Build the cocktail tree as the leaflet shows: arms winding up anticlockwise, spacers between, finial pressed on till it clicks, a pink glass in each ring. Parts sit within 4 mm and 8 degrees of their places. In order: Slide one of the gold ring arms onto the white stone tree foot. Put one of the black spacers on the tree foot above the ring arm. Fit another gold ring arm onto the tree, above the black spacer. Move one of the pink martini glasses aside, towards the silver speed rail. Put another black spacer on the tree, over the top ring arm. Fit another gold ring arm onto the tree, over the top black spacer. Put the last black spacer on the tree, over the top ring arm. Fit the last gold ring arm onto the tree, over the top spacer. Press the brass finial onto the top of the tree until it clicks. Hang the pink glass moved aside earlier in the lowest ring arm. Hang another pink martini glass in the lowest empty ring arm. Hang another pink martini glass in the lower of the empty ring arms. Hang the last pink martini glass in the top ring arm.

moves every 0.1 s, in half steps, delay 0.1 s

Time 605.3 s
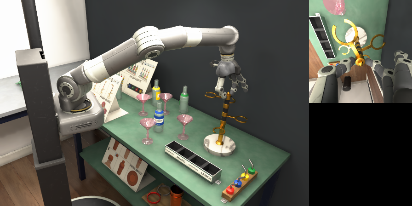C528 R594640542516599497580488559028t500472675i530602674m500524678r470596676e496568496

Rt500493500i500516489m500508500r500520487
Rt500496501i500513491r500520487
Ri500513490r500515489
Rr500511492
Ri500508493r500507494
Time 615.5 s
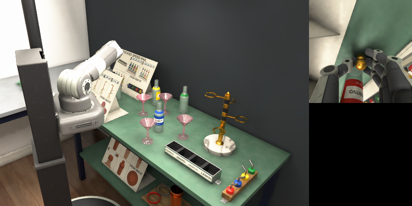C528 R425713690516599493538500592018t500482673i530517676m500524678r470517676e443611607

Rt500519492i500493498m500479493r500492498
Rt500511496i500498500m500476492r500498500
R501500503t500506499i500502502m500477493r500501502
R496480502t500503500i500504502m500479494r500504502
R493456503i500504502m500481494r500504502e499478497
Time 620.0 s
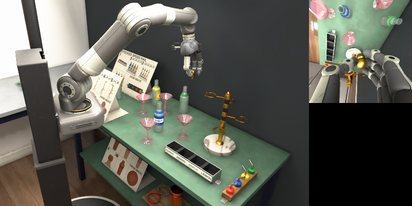C528 R557627576518598493550497587017t500481676i530514677m500522679r470514677e482551504

R580484425m500488496e517516485
R579484427t500507498i500499500r500499500e517520487
R577486426501502498500m500489496
R577484426t500505498i500501500m500490496r500501500
R576486427t500504499m500490497
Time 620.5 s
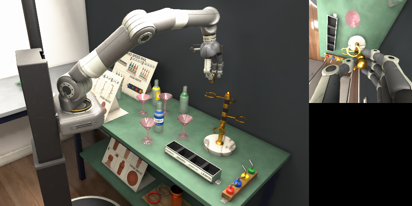C528 R577623557518598493551497586017t500481676i530513677m500522679r470514677e486555501

R570494433498502499500t500503499m500491497
R552508450
R532518471e518524494
R516514486t500505498m500489496
R506508494
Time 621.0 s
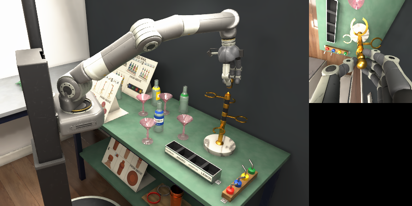C528 R594624541518598493552497585018t500481676i530514677m500522679r470515677e494564501

R501502498
Rt500506498i500499500m500488496r500499500
Rt500507498
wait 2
Rt500506498m500489496
Rt500505498
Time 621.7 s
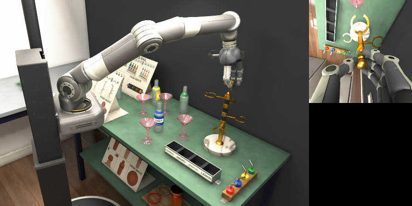C528 R594625540518598493552497585017t500481676i530514677m500522679r470514677e494564501

R501500503t500504499i500501500m500490497r500501500
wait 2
Rt500504499m500491497
R498498499
R497502501
R493506503503500499500
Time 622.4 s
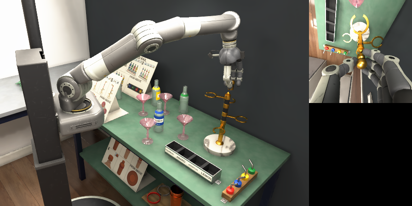C528 R594625541518598493552497585018t500480676i530514677m500522679r470515677e494564501

R491510504504500498500
R494510501
R497512501503500499500
R499518502
R498520499
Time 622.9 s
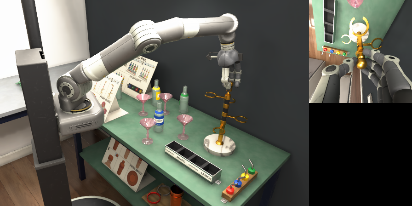C528 R593628541519598495552494585018t500480676i530515677m500522679r470515677e493563498

R498518499
R500520500
R500520500
R500518500
R500522500
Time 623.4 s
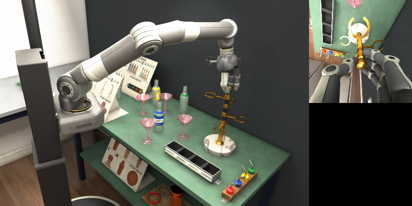C528 R593633541519598495552494585017t500481676i530515677m500522679r470515677e493564497

R500530500
R500534500t500505498i500501500m500493498r500501500
R502534501
Rm500491499
hold
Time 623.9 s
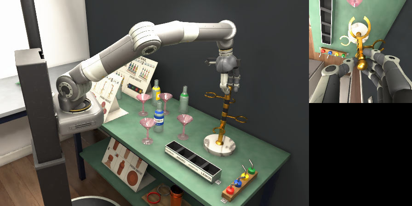C528 R593634541521598495552493585018t500482675i530515677m500524678r470515677e493564496

hold
R503516502e507512500
R503492502t500506499e503504502
R502480501t500508498i500499500r500499500
R502480501t500510497
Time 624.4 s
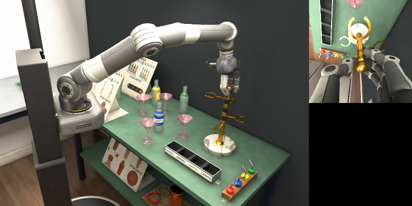C528 R593635541519598495552494585022t500479676i530515677m500524680r470516677e494565496

R500484500t500511496i500498500r500498500
R499488502t500512496
Rm500489496
Ri500499499r500499499
Rt500508497m500491497
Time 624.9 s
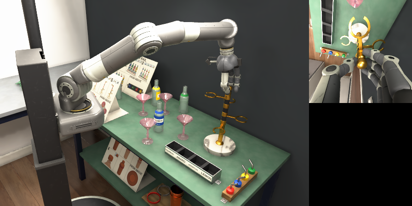C528 R593633541519598495552494585017t500481676i530513676m500522680r470513676e493564496

R501496503t500506498i500501500m500492498r500501500
R501494503t500505498i500502501m500493498r500502501
R499494502t500504498
Ri500502501m500494498r500502501
Rt500504498
hold
Rt500504499m500496499
R500498500t500501500m500499500
R500500500t500499500m500501500
Rt500498500i500502500m500502500r500502500
Rt500497500i500504500m500504500r500504500
Rt500496500i500505500m500505500r500505500
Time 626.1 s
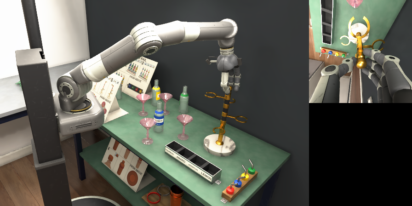C528 R593633541519598495552494585022t500478677i530516677m500523680r470516677e493564497

Rt500489499i500513500m500510499r500513500
Rt500487499i500515500m500509498r500514500
R497498501t500490499
R491480504t500494500i500507501m500503499r500507501
R480458509500498500500
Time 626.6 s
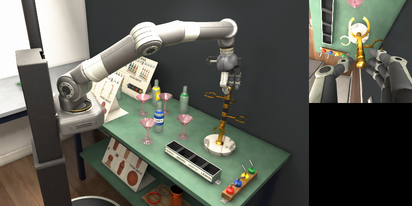C528 R593632541519598495552494585044t500466676i530532677m500534678r470531677e493564497

R462448519499494502500
R443452530499490502500m500499500
R426466543499484502500e461460487
R417480550499482502500e460462484
R413488552498482503500e461464490
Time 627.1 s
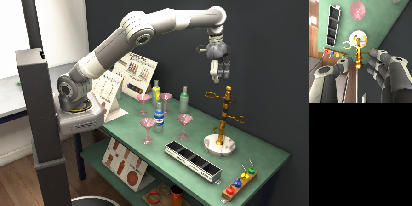C528 R576620551519598497542495591045t500465676i530534678m500533678r470533678e483553495

R411492555498480503500e461466494
R411492555498480503500e462470497
R411490553500482504500
R410490553500482504500
R412492554500480504500
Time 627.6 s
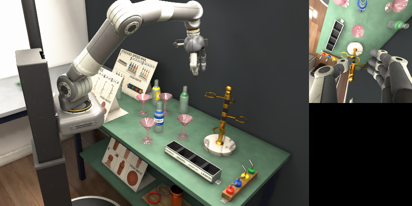C528 R553618565518598498526497597045t500465676i530534678m500533678r470533678e474545494

R411492555499480502500e472480504
R412490554499482502500
R412490554500482504500
R412492554498480503500
R412492554498480503500e483488513
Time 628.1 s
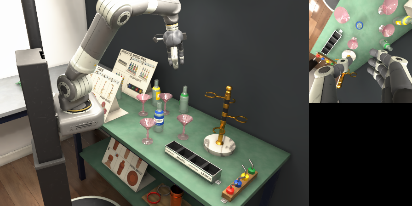C528 R528615580517599500507499600045t500465676i530534678m500533678r470533678e465538496

R412490554498480503500e487490513
R412490554498482503500e487490518
R412492554499482502500
R415492553499482502500
R422492550499482502500
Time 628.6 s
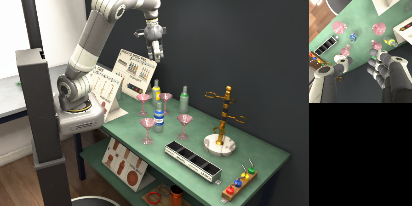C528 R501613596516599501487501599045t500465676i530534678m500533678r470533678e458534503

R435494540501484503500
R451494529501490503500
R474496515499494502500
R492500505499498502500
hold
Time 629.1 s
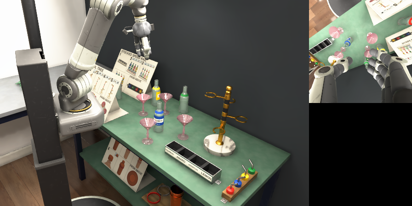C528 R490612603515599501478502598045t500465676i530534678m500533678r470533678e457533507

hold
R501498498
hold
Rt500497501i500505501m500503501r500505501
Rt500483505i500520503m500517504r500520503
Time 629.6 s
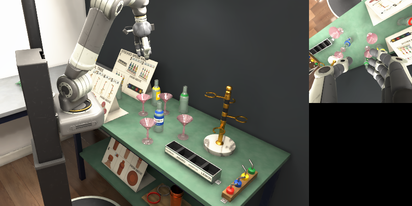C528 R490612603514599501478502598045t500464676i530534678m500533678r470534678e457533507

Rt500463505i500552500m500537504r500552500
Rt500450500i500579482m500547500r500577484
Ri500568477m500541496r500569476
hold
Rt500485495i500517488r500518487
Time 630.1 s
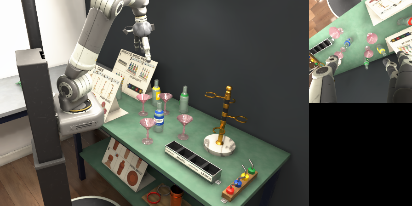C528 R490612603514599501478502598144t500417679i530614665m500584680r470613666e457533507

hold
Rt500495498i500503497
Rr500501499 B500500499
B500500494
B500500486
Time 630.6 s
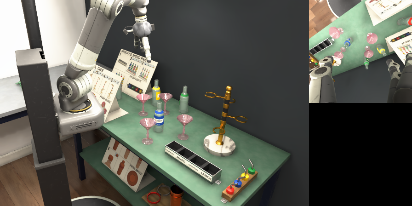C528 R490612603514599501479502598152t500407676i530624657m500590678r470624657e457533506

B500500478
B500500471
R501500498 B500500465
B500500459
R501500498 B500500453
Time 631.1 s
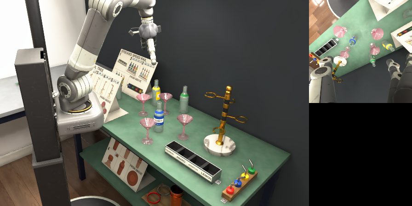C528 R500612593514599500489502599152t500407676i530624657m500590678r470624657e457533502

B500500447
B500500442
B500500436
R501500498 B500500432
B500500429
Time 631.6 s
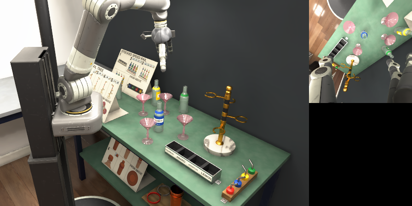C528 R518612566513599496514502599152t500407676i530624657m500590678r470624657e453533487

B500500426
R500500500 B500500422
B500500420
B500500419
B500500419
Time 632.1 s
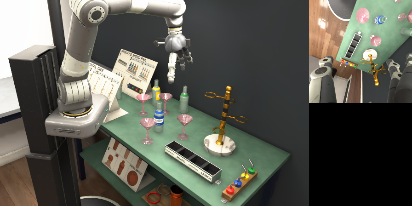C528 R531612528512599493543502590152t500407676i530624657m500590678r470624657e445533473

B500500419
B500500419
B500500420
B500500421
B500500424
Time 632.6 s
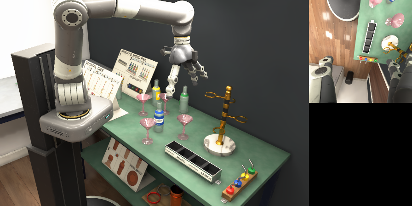C528 R531612488509599489569502572152t500407676i530624657m500590678r470624657e432533461

B500500427
B500500431
B500500435
B500500440
B500500445
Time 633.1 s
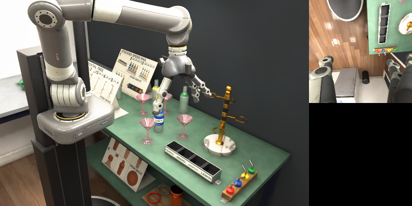C528 R521612455506599487585502552152t500407676i530624657m500590678r470624657e419533455

B500500450
R501500501 B500500456
B500500463
B500500470
B500500476
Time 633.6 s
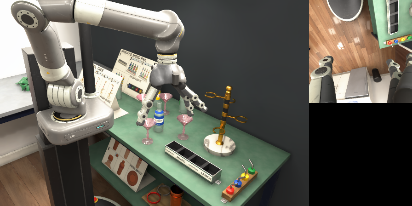C528 R511612436504599487593502537152t500407676i530624657m500590678r470624657e411533453

B500500482
R500500503 B500500490
B502500497
B511500500
R501500498 B525500500
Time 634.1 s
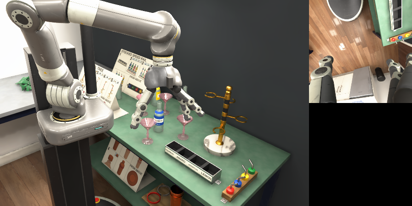C528 R509612432503599486594502534152t500407676i530624657m500590678r470624657e409533453

B539500500
B549500500
B555500501
B554500501
B548500500
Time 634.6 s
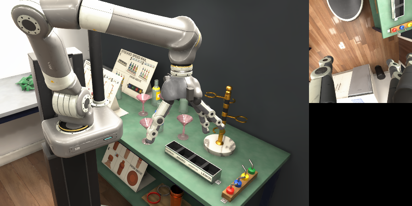C528 R525612409503599486594502534152t500407676i530624657m500590678r470624657e425533429

B539500500
B526500500
B510500500
B501500503
B499500510
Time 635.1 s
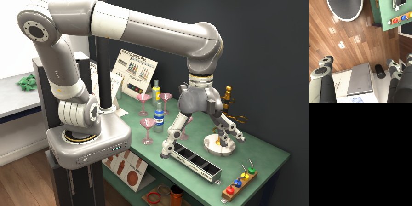C528 R532612399503599487594502534152t500407676i530624657m500590678r470624657e432533419

B501500519
B502500526
R502500501 B502500533
B503500540
B503500547
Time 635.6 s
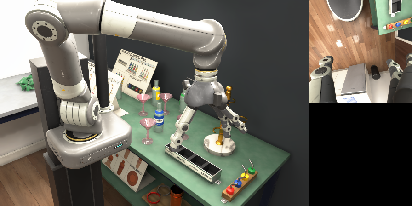C528 R539612409505599487590502543152t500407676i530624657m500590678r470624657e436533419

B503500552
B504500558
R500498503 B504500563
B504500567
B505500571
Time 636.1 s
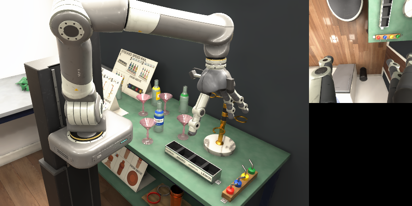C528 R553612438508599488577502564152t500407676i530624657m500590678r470624657e452533423

B505500575
B505500577
B505501579
B505501581
B505501582
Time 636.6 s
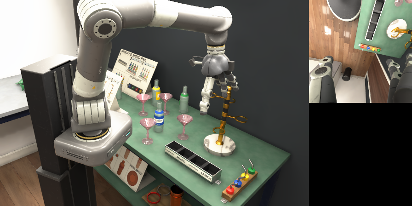C528 R559612471510599491557502582152t500407676i530624657m500590678r470624657e465533429

B505501581
B505501580
B505501578
B505500577
B505500574
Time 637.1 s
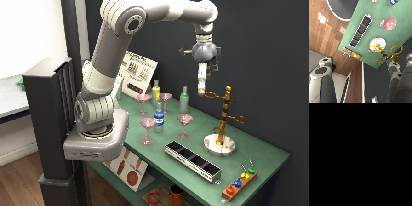C528 R554612514513599495526502597152t500407676i530624657m500590678r470624657e480533444

B505500570
B504500566
B504500562
B504500556
B503500550
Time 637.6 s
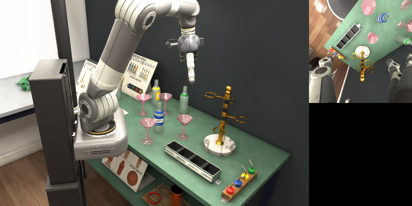C528 R543612541514599498503502600152t500407676i530624657m500590678r470624657e487533455

B502500544
B502500538
R501500498 B502500531
B502500524
B501500516
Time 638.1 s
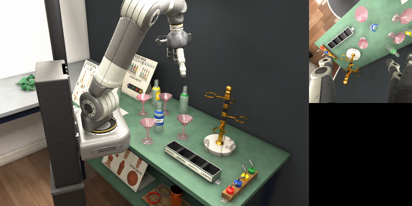C528 R532612557514599500488502599152t500407676i530624657m500590678r470624657e490533464

R501500498 B501500509
hold
hold
hold
hold
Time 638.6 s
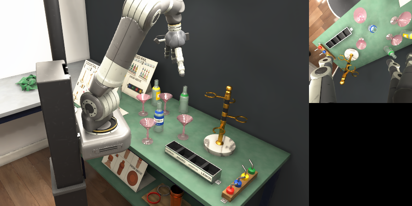C528 R531612559514599500486502599152t500407676i530624657m500590678r470624657e490533466

hold
hold
R504522500t500508500m500493500
R508546502t500512500m500489500
R514566503499498497500t500511500m500489500
R519580503t500509499m500490499
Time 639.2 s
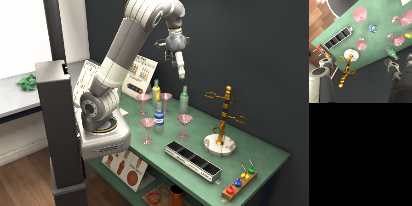C528 R532619560514599500486502599141t500416677i530625657m500581679r470624657e492534466

R519590503501498498500t500508499m500490499e545524510
R521594504501496498500t500507499m500490499e549528510
R521596504t500507500m500495500e549530514
R521598504502498496500t500507500m500495500e548532516
R521598504502498496500t500507500m500496500e549534519
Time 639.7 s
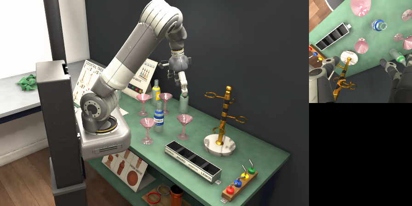C528 R538645560516599499484503599118t500427676i530625657m500568678r470624657e504541470

R520596501t500500501i500499501m500492501r500499501e547536522
R520592501501498498500t500511502i500495505m500475500r500495505e545536521
R517586502t500502500i500501500m500499500r500501500e541538521
R513570500501498498500t500503499i500501499r500501499e532532517
R510552498t500500499e524524510
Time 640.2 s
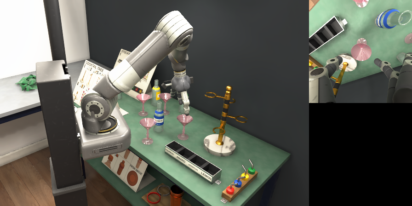C528 R543670561517599499483504598096t500434677i530623658m500554679r470623658e518551477

R505526498t500500499i500502498e513514505
R500506500501500498500i500504496m500503500r500504497
hold
Rm500501500r500503497
R502504501
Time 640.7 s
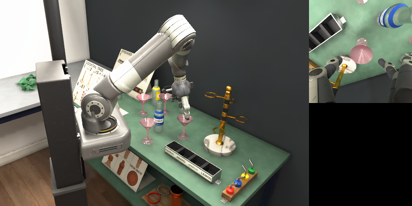C528 R544675561518598500482503598106t500434676i530622659m500564678r470625657e521554478

R504520500
R508538502
R510550503
R511550501t500504500i500503498m500496500
R507542499t500512500m500488500e520526508
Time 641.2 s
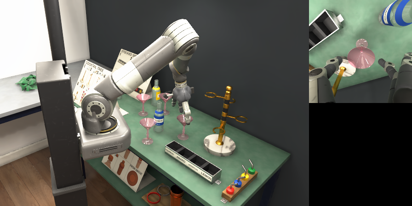C528 R545684562517598500482503598106t500434676i530622659m500564678r470625657e524558481

R504530500e516522504
R503516499t500509500m500488500
Rt500505500m500489500
Rt500504500m500495500
Rt500505500m500495500
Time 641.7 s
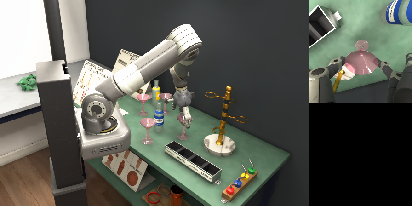C528 R546690561518598500482503598077t500446676i530625657m500547678r470625657e527563483

hold
Rt500505500
R500500500t500501500m500497500r500499501
Rt500504500i500496504m500491499r500495504
R500496500t500507499i500493506m500486498r500493506
R496478498t500508499i500493506r500493506
R494456495500498500500t500510499i500492506m500487498r500492506
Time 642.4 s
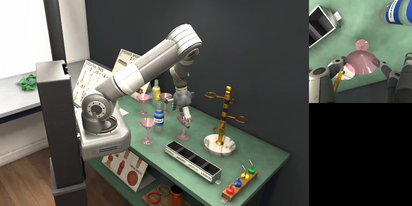C528 R546690562518598500482503598072t500449676i530622659m500545678r470621660e527562483

R499440481500490500500i500492506m500487498r500492506
R509436466500480500500i500492506r500492506
R523454442500468500500i500492505r500492505e475476426
R537474425500458500500i500492505r500492505e484490410
R544484417499454502500i500492505r500492505
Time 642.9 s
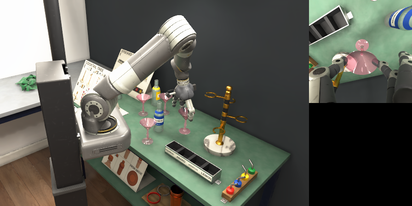C528 R548676554518598503467503594070t500450676i530610668m500544678r470610668e520554471

R544482417499454502500i500492505r500492505
R541482418500454500500i500493504r500492504
R541484418500456500500e479512415
R544484417500456500500e482520418
R548484421498458499500i500498500r500497501e483522428
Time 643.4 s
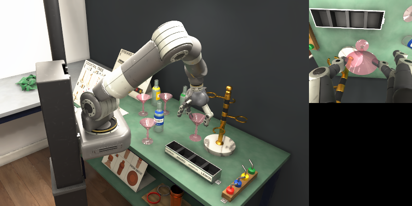C528 R560671531514598511430503571070t500450676i530599675m500544678r470598675e514554445

R559488434498472499500
R572494449500486500500i500498501
R562500467500494500500i500497501
R545500478
R525498491498500499500
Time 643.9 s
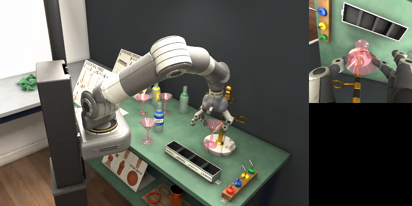C528 R576669514511598514415502553070t500450676i530597676m500544678r470595676e513561433

R511500497
hold
R501498498
hold
hold
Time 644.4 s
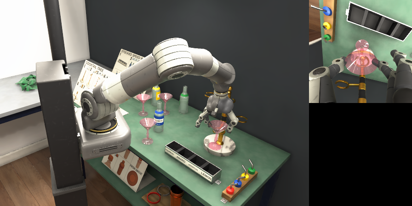C528 R580669513512598513415503552070t500450676i530594676m500544678r470595676e514562433

R508502515
R516504529501500498500
R519506537
R516508533
R514516525
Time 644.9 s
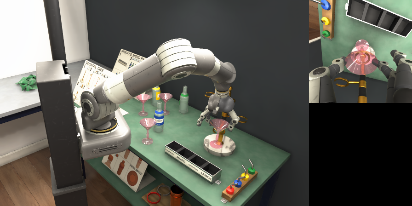C528 R583669518512598514415503553070t500450676i530594676m500544678r470595676e518563437

R509526518e521520511
R503528508e516520504
R499524502t500507500m500490499
R498514499t500502500m500496500
Rt500499500m500501500
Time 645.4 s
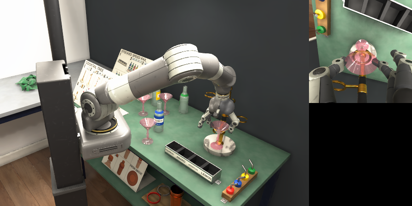C528 R585676522512598513415503553070t500450676i530594676m500544678r470595676e523568440

Rt500497500m500502500
Rt500497500m500504500
Rt500495500m500504500
Rt500488500i500514493m500513500r500514492
Rt500485500i500517491m500516500r500517491
